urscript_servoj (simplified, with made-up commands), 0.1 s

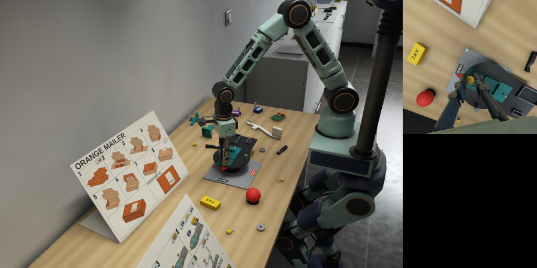R joints -20 28 15 114 -11 40 0, 403 234 88, -1 -1 -100, 66 -75 0, 23. Torso joints 287. Base. Camera -34 1289 865, 39 -77 -50, -90 -43 -4
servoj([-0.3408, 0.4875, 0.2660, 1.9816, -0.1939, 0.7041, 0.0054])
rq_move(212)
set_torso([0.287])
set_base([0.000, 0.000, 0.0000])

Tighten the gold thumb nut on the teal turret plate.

servoj([-0.4505, 0.4773, 0.1384, 1.9818, -0.1141, 0.6936, 0.4379])
rq_move(255)
set_base([0.000, 0.000, -0.0001])
